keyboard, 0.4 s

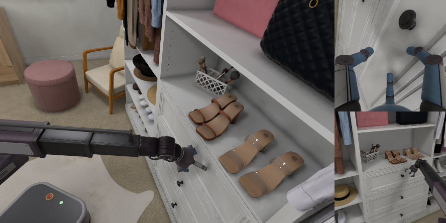R 207 763 533, 62 74 27, 68 -68 29, 84, tips 0 -50 147, 44 24 147, -44 24 147. Camera 917, 7 65 76, 99 -10 0

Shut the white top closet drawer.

> a49 s20 z4 index -1 0 -1
